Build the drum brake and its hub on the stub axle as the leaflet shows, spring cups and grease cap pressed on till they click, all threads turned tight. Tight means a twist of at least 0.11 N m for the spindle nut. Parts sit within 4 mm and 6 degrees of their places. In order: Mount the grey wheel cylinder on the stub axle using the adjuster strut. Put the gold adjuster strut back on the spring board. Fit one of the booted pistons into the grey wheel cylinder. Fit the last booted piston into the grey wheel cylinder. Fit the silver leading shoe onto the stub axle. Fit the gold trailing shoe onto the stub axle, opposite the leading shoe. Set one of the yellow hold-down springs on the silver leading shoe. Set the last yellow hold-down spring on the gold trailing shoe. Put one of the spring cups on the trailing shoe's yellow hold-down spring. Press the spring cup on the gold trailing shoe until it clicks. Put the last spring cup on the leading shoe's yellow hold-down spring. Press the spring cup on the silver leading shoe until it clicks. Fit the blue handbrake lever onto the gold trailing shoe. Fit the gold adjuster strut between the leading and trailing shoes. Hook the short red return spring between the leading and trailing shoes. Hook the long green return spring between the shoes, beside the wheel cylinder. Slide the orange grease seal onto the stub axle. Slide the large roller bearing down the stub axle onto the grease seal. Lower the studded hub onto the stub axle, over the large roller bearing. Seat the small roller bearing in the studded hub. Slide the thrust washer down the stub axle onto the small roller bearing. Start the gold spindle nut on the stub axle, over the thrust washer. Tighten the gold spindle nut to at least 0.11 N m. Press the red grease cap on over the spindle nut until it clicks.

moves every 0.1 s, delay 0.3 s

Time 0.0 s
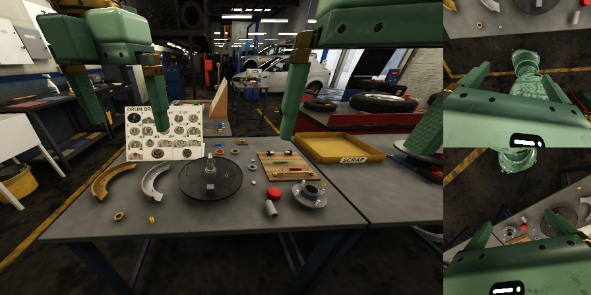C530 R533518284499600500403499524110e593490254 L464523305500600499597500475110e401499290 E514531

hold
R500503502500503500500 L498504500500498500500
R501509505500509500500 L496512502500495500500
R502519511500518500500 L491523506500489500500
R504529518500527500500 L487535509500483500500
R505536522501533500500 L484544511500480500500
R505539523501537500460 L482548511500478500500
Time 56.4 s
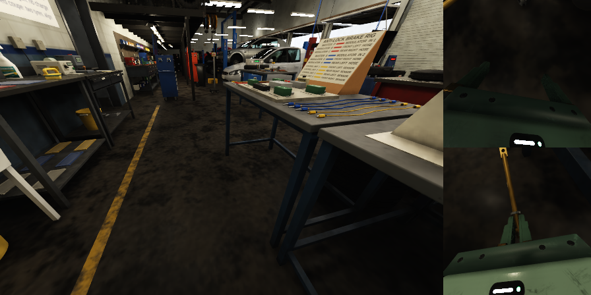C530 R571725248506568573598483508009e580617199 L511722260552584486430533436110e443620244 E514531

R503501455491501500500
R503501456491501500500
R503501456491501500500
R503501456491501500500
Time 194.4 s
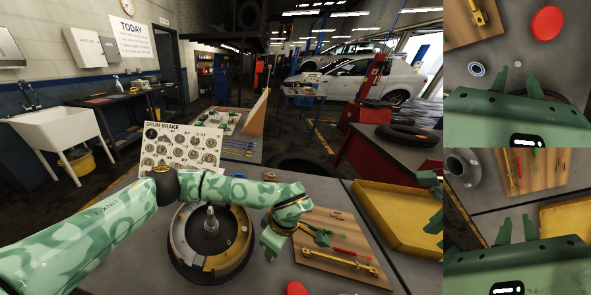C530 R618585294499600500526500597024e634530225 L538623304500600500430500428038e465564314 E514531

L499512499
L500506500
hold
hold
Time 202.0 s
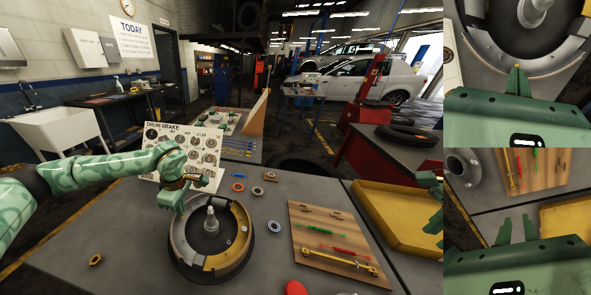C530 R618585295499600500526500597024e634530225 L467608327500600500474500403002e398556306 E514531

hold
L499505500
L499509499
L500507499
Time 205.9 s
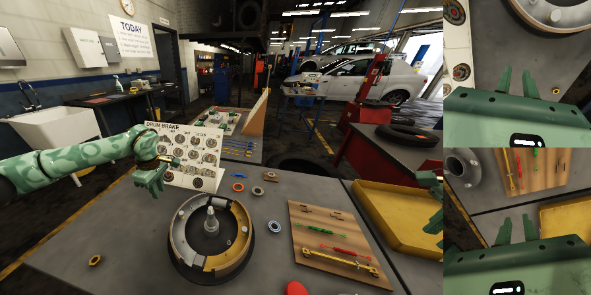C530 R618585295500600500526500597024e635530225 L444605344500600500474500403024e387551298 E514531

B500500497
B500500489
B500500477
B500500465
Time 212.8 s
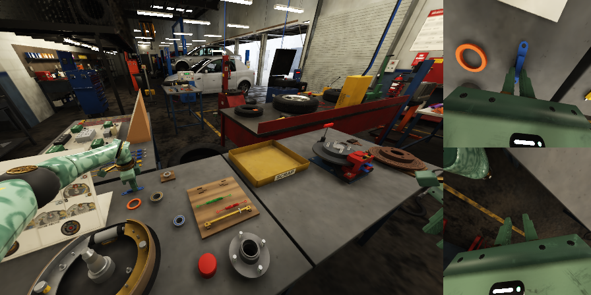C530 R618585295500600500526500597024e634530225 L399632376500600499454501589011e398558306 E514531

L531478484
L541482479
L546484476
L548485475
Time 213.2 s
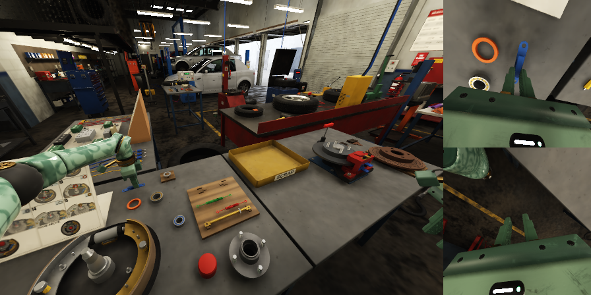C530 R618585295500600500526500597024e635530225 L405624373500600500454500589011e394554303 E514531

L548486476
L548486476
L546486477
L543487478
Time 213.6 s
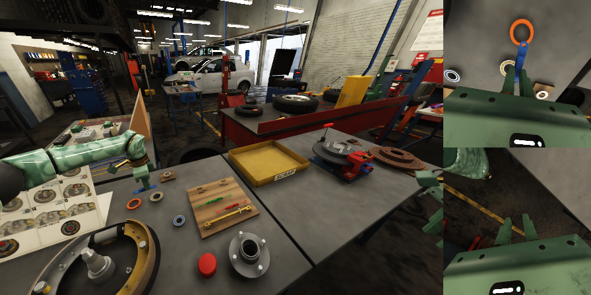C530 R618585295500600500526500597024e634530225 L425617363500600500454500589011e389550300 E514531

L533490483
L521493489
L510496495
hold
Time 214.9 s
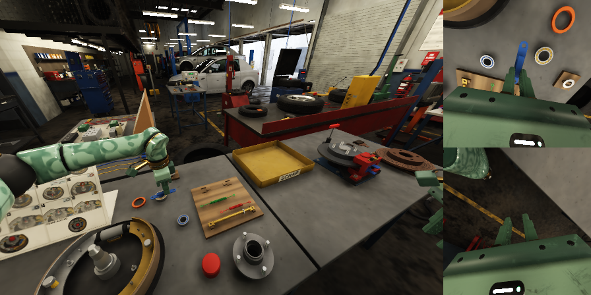C530 R618585295499600500526500597024e634530225 L447610351500600499454501589011e392548303 E514531

B491520569
B490521574
B490521576
B490522576
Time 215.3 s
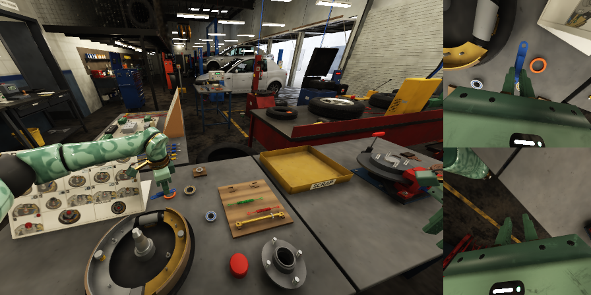C530 R618585294499600500526500597024e634530224 L447610351500600499454501589011e393548303 E514531

B490522573
B490520568
B491518563
B493516555
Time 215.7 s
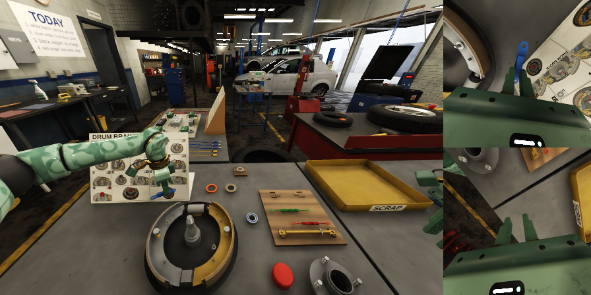C530 R618585295499600500526500597024e634530225 L447610351500600499454501589011e393548303 E514531

B495513544
L501499500500500501500 B496510535
B497506523
L501499499 B498503511
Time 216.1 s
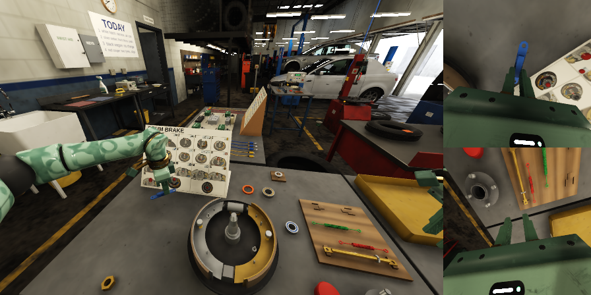C530 R619585295500600500526500597024e635530225 L448610351501600499454501589011e393548303 E514531

hold
hold
hold
hold
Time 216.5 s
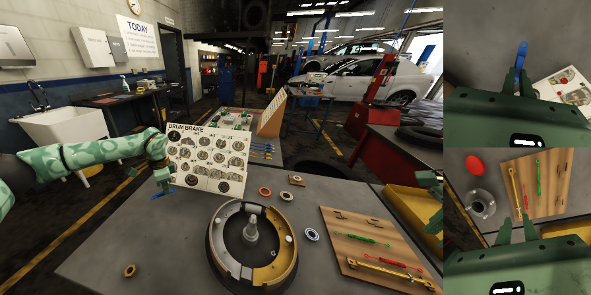C530 R619585295500600500526500597024e635530225 L448610351500600499454501589011e393548303 E514531

hold
hold
L507497496500506500500
L516493492500513500500
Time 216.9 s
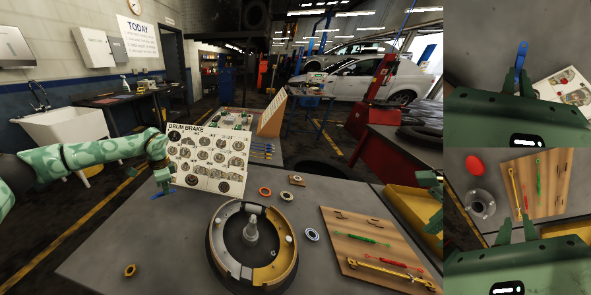C530 R618585295500600500526500597024e635530225 L448611351500600499454500589011e393548303 E514531

L529488485500523500500
L540484480500532500500
L546482478500537500500
L548481476500539500500
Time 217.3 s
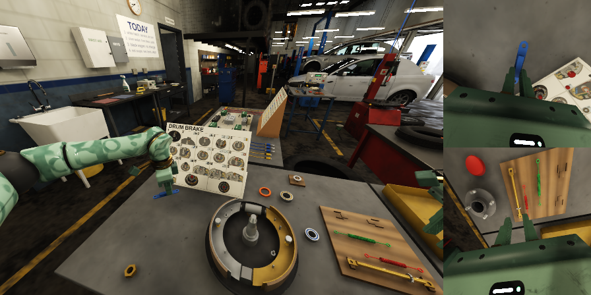C530 R618585294500600500526500597024e635530225 L453609349500600500467500594011e394548304 E514531

L549481476500539500500
L549481476499539500500
L549481476499539500500
L549480475500539500500
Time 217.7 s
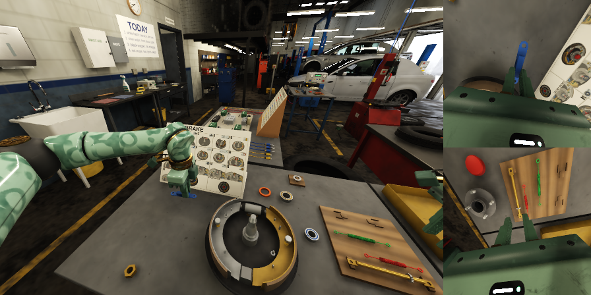C530 R618585295500600500526500597024e634530225 L473601339499600500524500597011e404543310 E514531

L549480475500539499500
L549481476499539499500
L549483476500540500500
L549485476500540500500
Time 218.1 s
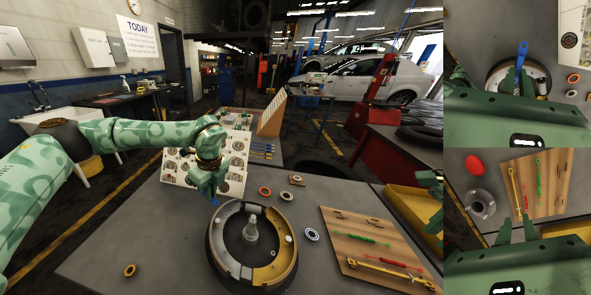C530 R618585295500600500526500597024e634530225 L494592328499600500575501567011e421536317 E514531

L549490476500539499500
L546499477500537499500
L543512479500535499500
L539524481500532500500
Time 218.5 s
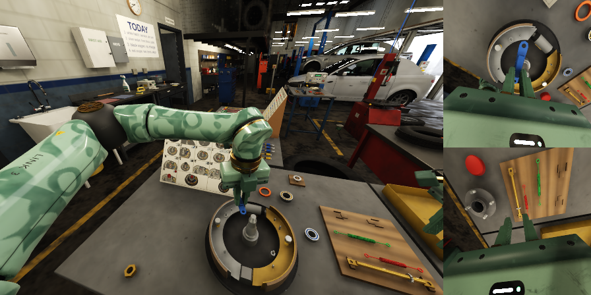C530 R618585295500600500526500597024e634530225 L516586318499600500599501511011e441528318 E514531

L532534485500526500500
L524537489500519499500e524526497
L514530494500511499500
L505519498500504499500
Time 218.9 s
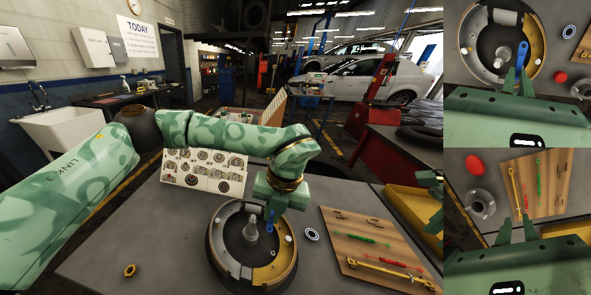C530 R618585295500600500526500597024e634530225 L535593309499600500592501461011e461529316 E514531

L500510499500501499500
hold
hold
L500499500
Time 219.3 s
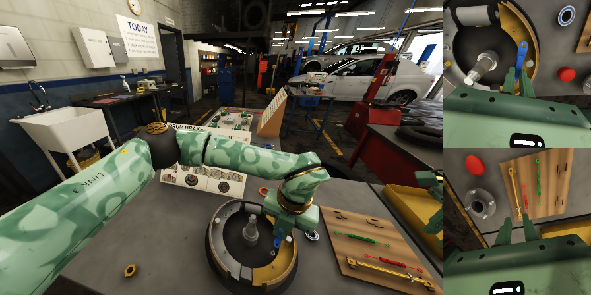C530 R618585295500600500526500597024e634530225 L540604306500600500585500448011e469537315 E514531

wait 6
L499500500
hold
hold
L499499499
hold
hold
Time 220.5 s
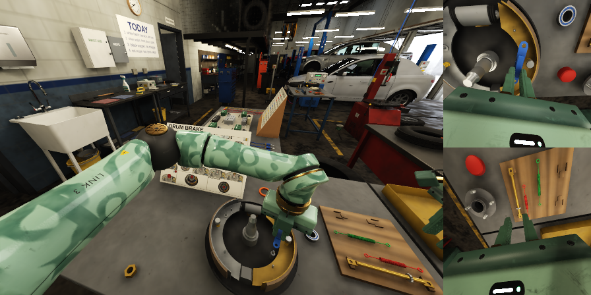C530 R618585295499600500526500597024e634530225 L540605306500600500585500448011e468538315 E514531

L499500499
L498502499
L498506499
L499510499
L500514499
L500516500
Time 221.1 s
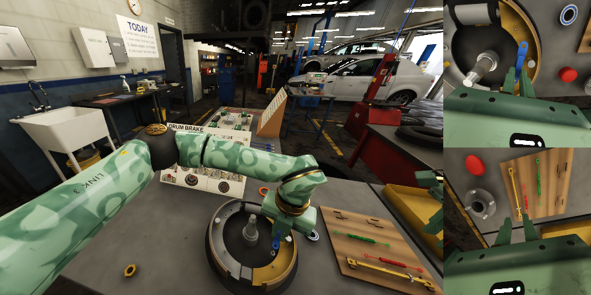C530 R618585295499600500526500597024e634530225 L539606306500600500585500448011e468538315 E514531

L500515500
L500511500
hold
L499501499
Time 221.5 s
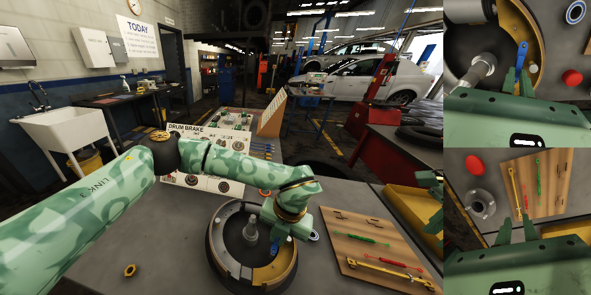C530 R618585295499600500526500597024e634530225 L539612306500600500585500448011e468542315 E514531

hold
hold
L500501500500500500510
L500501500500500500505
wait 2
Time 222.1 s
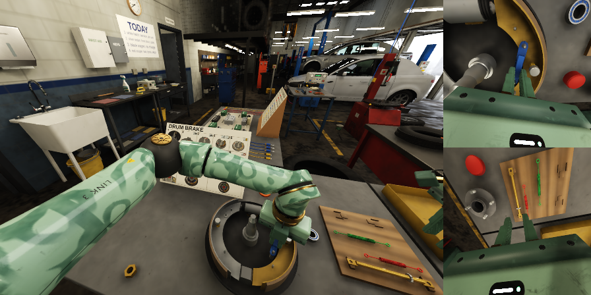C530 R618585295499600500526500597024e634530225 L539614306500600500585500448011e468544315 E514531

L499499499
hold
hold
L500493500
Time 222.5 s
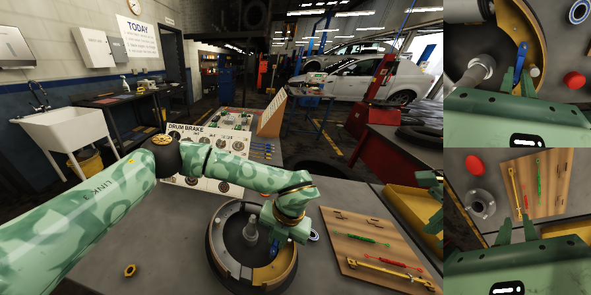C530 R618585295499600500526500597024e634530225 L539614306500600500585500448016e469544315 E514531

L500485500
L498473499
L494462500500499500500
L487456502500497500500
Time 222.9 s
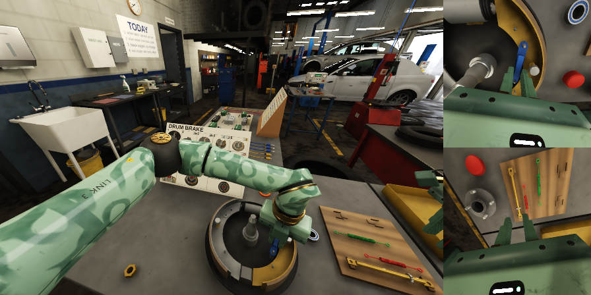C530 R618585295499600500526500597024e634530225 L539612306500600500585500448016e468543315 E514531

L478455503500494500500
L466463505500491500500e467481505
L456473507500488500500
L448485510500486501500
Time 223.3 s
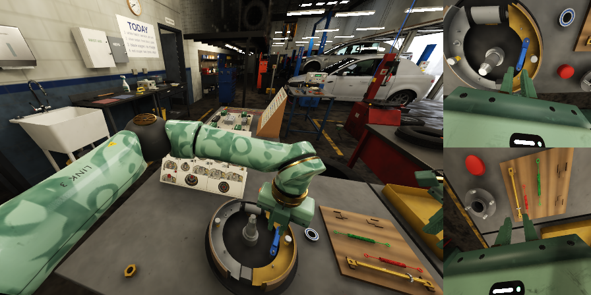C530 R618585295499600500526500597024e634530225 L535596307500600500587500451016e464533316 E514531

L442494511499485501500
L441498510499485500500
L440500510500484501500
L440500510500484501500
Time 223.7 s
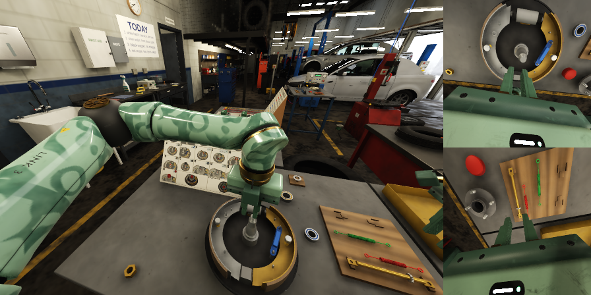C530 R618585294499600500526500597024e634530225 L515585310500600501595500468016e446526318 E514531

L439500511499484501500
L440500511499484501500
L439500511500484501500
L442499510500485501500
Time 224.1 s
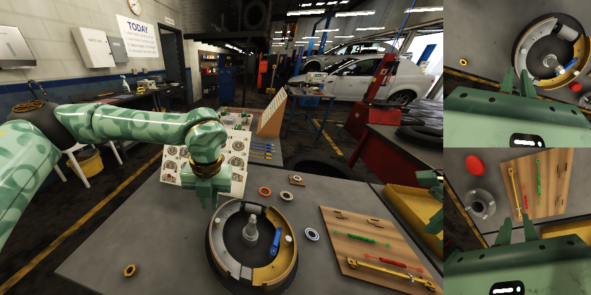C530 R618585294499600500526500597024e634530225 L489585315501600501600499491016e419527315 E514531

L446499508500485501500
L459500506500489501500
L474500505500493501500
L488501503
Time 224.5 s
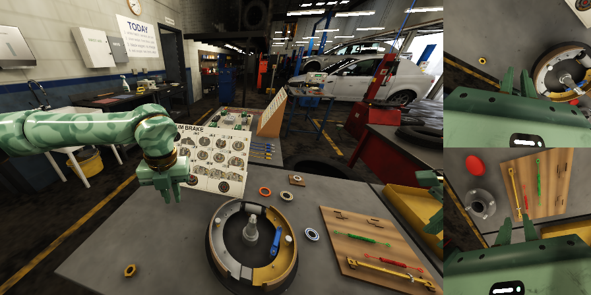C530 R618585294499600500526500597024e635530225 L464584320501600500599499514016e395529303 E514531

L496500501
hold
hold
R498507500501500500500
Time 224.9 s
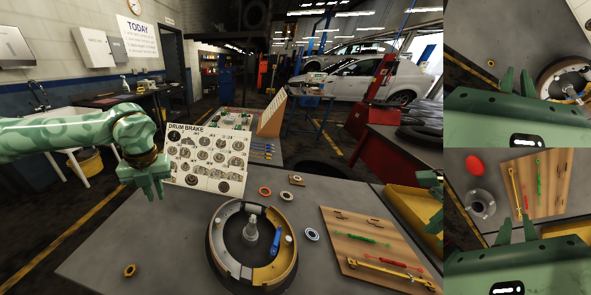C530 R618585294499600500526500597024e634530225 L454585322500600500597499523016e386532296 E514531

R496517501502500499504
R494531501504501499500 L500500499
R492542502506501499500
R491546503507501498500
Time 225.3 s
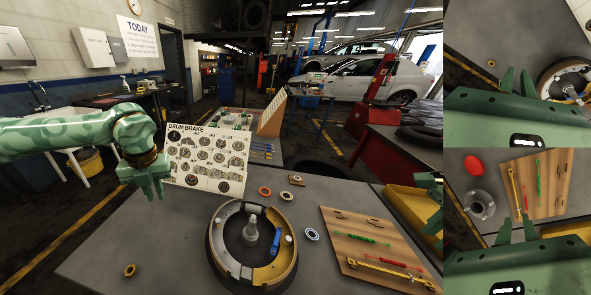C530 R618587295500600501526499597025e635531225 L454584322500600501597500523016e386531296 E514531

R491545503507501498500
R493534501505501499500
R495521500504501500500
R498510500
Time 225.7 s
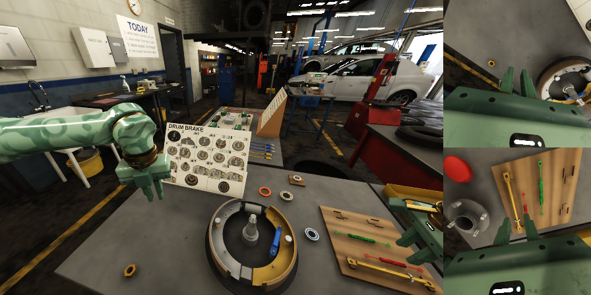C530 R615606296503600509528491596028e636537224 L454584322500600501597500523016e386531296 E514531

R499503500
hold
hold
hold
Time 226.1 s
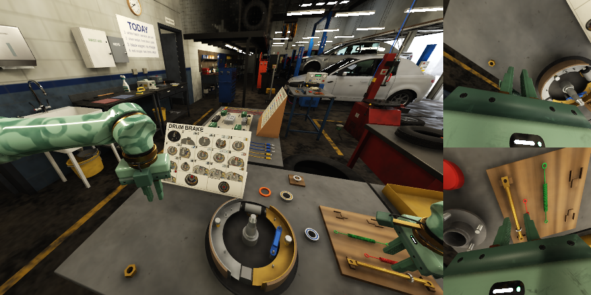C530 R613614297504599513529486595028e636541224 L454584322500600501597500523016e386531296 E514531

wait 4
R498512499500500499500
R496524498e499504507
R497526499e499504507
R498522499
R499517499
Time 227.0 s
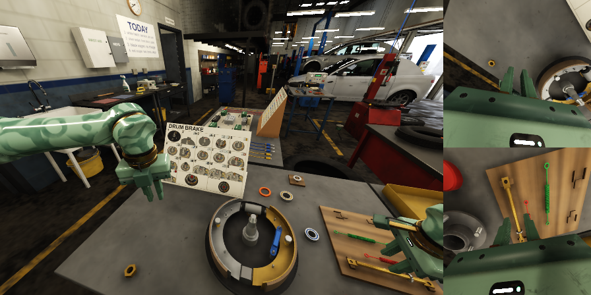C530 R612618296504599513529486595028e636542225 L454585322500600501597500523016e386531296 E514531

R500512499
hold
hold
R499499500
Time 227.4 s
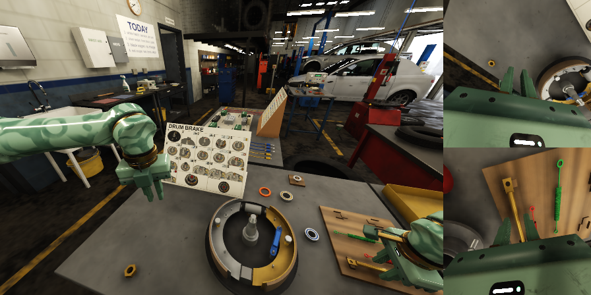C530 R612627296505599513529486595028e635544228 L454585322500600501597500523016e386532296 E514531

R499500500500500500472
R500500500
hold
hold
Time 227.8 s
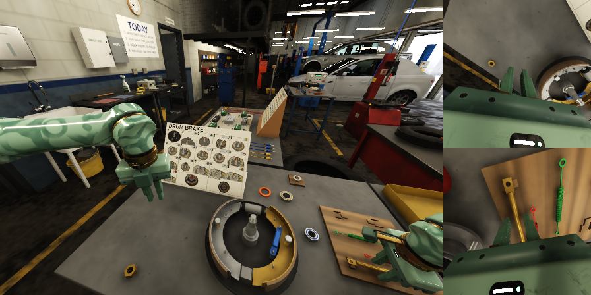C530 R612628296505599513529486595025e635545228 L454585322500600501597500523016e386532296 E514531

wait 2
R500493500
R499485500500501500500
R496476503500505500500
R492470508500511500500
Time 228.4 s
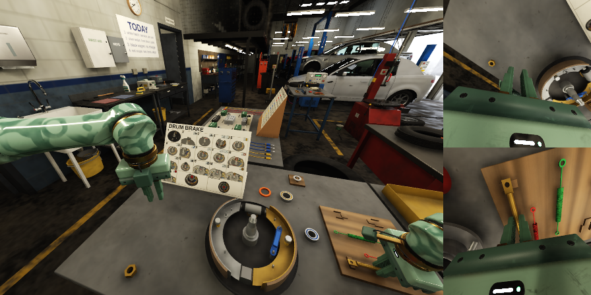C530 R612628296505599513529486595009e635545229 L454585322500600501597500523016e386532296 E514531

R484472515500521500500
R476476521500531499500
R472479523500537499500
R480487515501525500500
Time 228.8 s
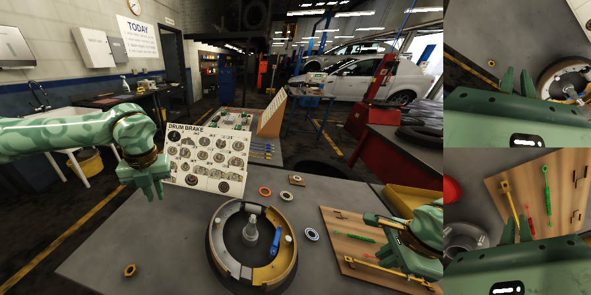C530 R609617299506599513540486590002e635542229 L454585322500600501597500523016e386532296 E514531

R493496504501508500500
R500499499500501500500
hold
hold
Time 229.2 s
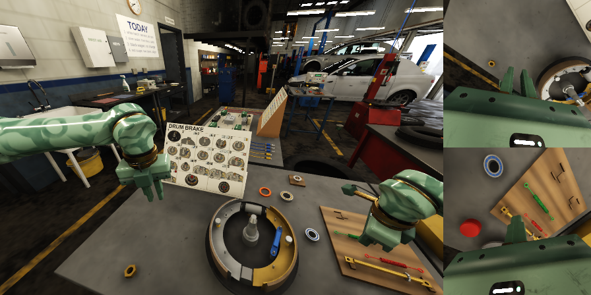C530 R600610306511599509573486567000e631539241 L454585322500600500597500523016e386531295 E514531

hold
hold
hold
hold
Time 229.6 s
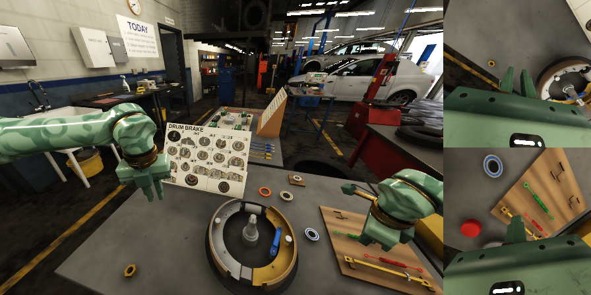C530 R600610306511599509573486567000e631539242 L454585322500600501597500523016e386532295 E514531

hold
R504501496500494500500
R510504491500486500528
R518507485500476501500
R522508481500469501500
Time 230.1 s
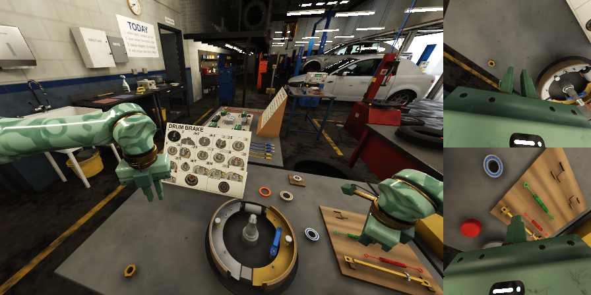C530 R600610306511599509573486567000e631539242 L454585322500600501597500523016e386532296 E514531

R519507483500473500500
R513505489500482500500
R506502494499491500500
hold
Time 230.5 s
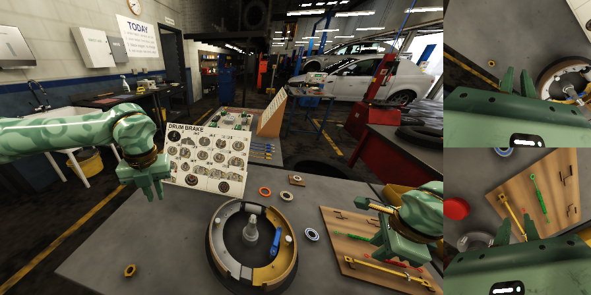C530 R607613300507599512547486587028e634540231 L454585322500600501597500523016e386532296 E514531

hold
R500500500
hold
hold
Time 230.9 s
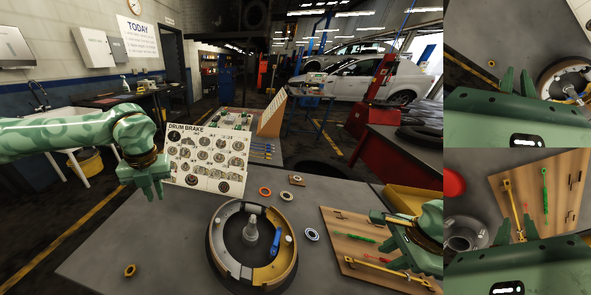C530 R610614297504599513531486594028e635541227 L454585322500600501597500523016e386532296 E514531

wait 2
R500512500
R500524500
R500526499
R499522499501500500500
R499516499
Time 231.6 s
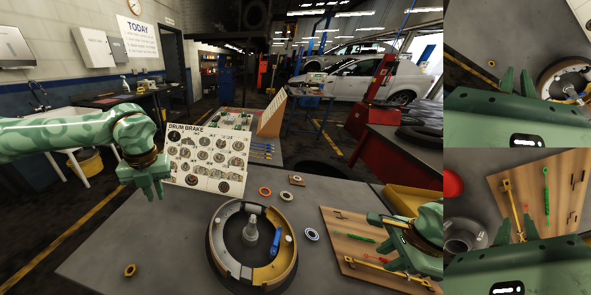C530 R610618298505599513531487594028e635542227 L454585322500600501597500523016e386532296 E514531

R500511499
R500506500
hold
hold
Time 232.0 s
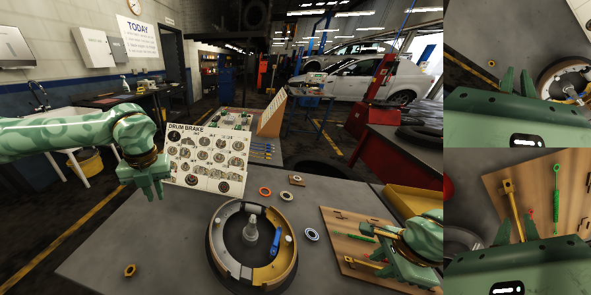C530 R610627297505599513531486594028e635545229 L454585322500600501597500523016e386532296 E514531

R500499499500500500472
hold
hold
hold
hold
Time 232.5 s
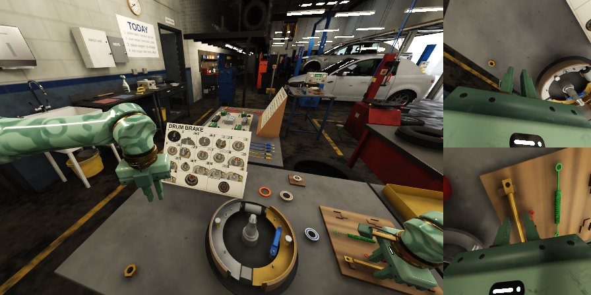C530 R610628297505599513532486594028e635546230 L454585322500600501597500523016e386532296 E514531

hold
R500492500
R500484500
R500480500
R500481500
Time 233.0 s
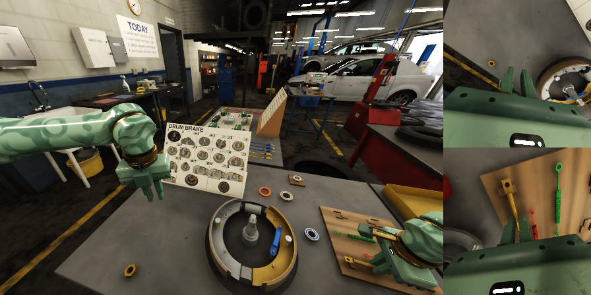C530 R610627297505599513531486594009e635546230 L454585322500600501597500523016e386532296 E514531

R500489499
R500496499
hold
hold
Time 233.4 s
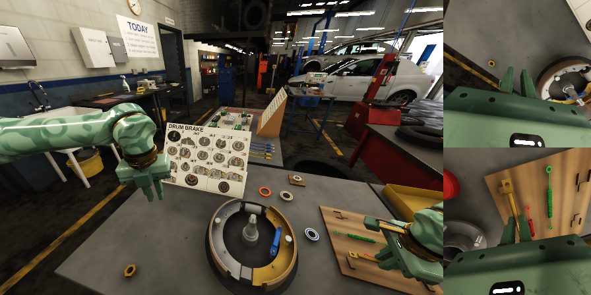C530 R610620298505599514531486594009e635544228 L454585322500600501597500523016e386532296 E514531

R497495502500504500500
R493489506500509500500
R486484513500519500500e495490520
R478480519500529500500
R472478523500535499500
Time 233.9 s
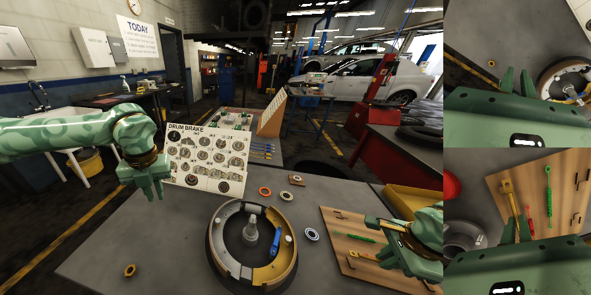C530 R610619298505599513534486593009e635543228 L454585322500600501597500523016e386532296 E514531

R469479524501539499500
R467479522501541500500
R466479520501542500500
R465480518501542500500
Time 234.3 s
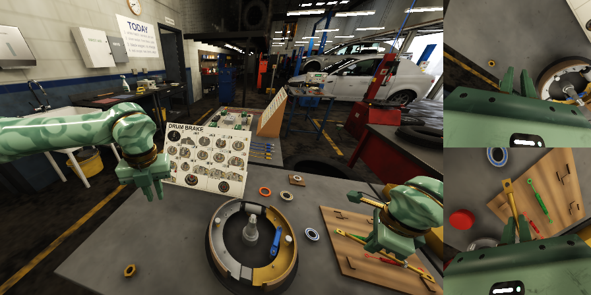C530 R601610305509599510568486572009e631539240 L454584322500600501597500523016e386531295 E514531

R464480516501542500500
R463479514500542500500
R462479513500542500500
R462479510501541500500
